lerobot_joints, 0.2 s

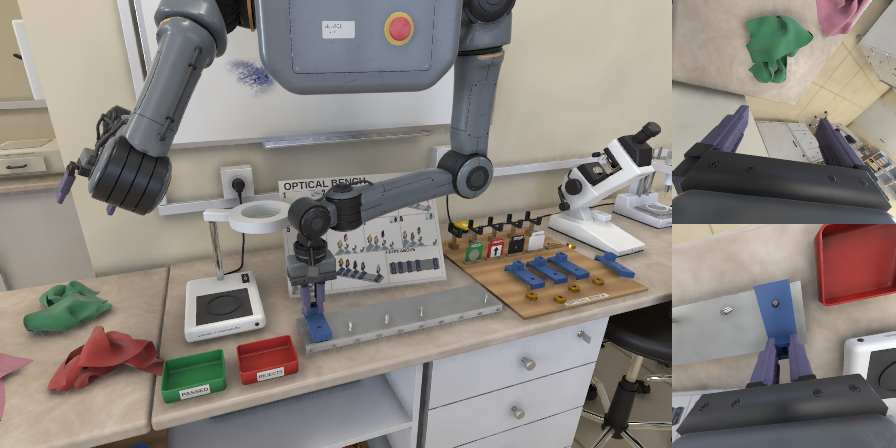R joints 2 7 -100 94 -10 -87 102, -28 94 61, 0 0 -100, -15 99 0, 18. L joints -41 17 33 129 14 -88 0, 191 592 257, 0 57 -82, -48 72 50, 94. Torso joints 578. Base. Camera -766 142 562, 91 -13 -39, -14 -99 -2
{"right_j1.pos": 2.1, "right_j2.pos": 7.0, "right_j3.pos": -100.2, "right_j4.pos": 94.1, "right_j5.pos": -10.3, "right_j6.pos": -86.7, "right_j7.pos": 101.7, "right_grip.pos": 19, "left_j1.pos": -41.3, "left_j2.pos": 16.9, "left_j3.pos": 33.1, "left_j4.pos": 128.9, "left_j5.pos": 13.9, "left_j6.pos": -88.1, "left_j7.pos": 0.1, "left_grip.pos": 100, "t1.pos": 577.6, "forward.pos": 0.0, "left.pos": 0.0, "turn_left.pos": 0.0}

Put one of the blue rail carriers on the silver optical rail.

{"right_j1.pos": 2.4, "right_j2.pos": 6.8, "right_j3.pos": -100.7, "right_j4.pos": 92.2, "right_j5.pos": -9.8, "right_j6.pos": -84.9, "right_j7.pos": 102.0, "right_grip.pos": 0, "left_j1.pos": -41.2, "left_j2.pos": 16.9, "left_j3.pos": 33.2, "left_j4.pos": 128.9, "left_j5.pos": 13.8, "left_j6.pos": -88.1, "left_j7.pos": 0.1, "left_grip.pos": 100, "t1.pos": 577.6, "forward.pos": -0.1, "left.pos": 0.1, "turn_left.pos": 0.0}
